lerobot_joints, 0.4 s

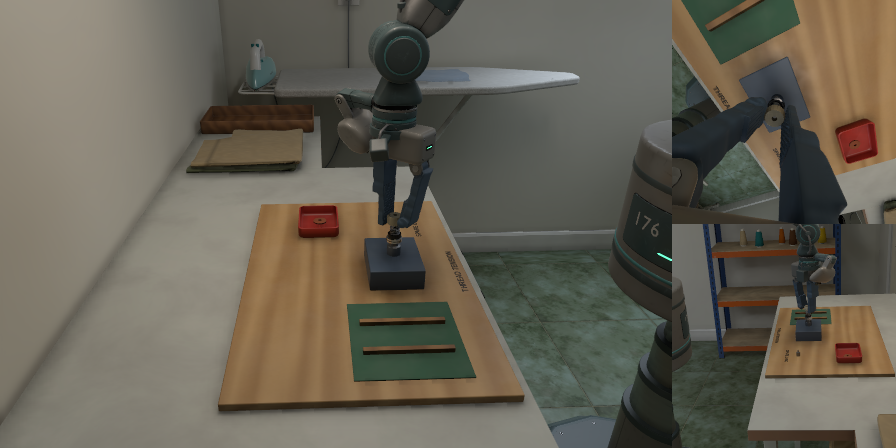R joints 13 44 101 0 34 132, 578 -126 110, 1 0 -100, 57 -82 1, 23. Torso joints 253. Camera 874 569 472, -26 -86 -45, -96 29 -1
{"j1.pos": 12.9, "j2.pos": 43.7, "j3.pos": 101.2, "j4.pos": -0.3, "j5.pos": 34.4, "j6.pos": 132.2, "grip.pos": 25, "t1.pos": 252.6}

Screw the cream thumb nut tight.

{"j1.pos": 13.4, "j2.pos": 43.2, "j3.pos": 102.5, "j4.pos": 0.4, "j5.pos": 33.6, "j6.pos": 165.7, "grip.pos": 0, "t1.pos": 252.5}
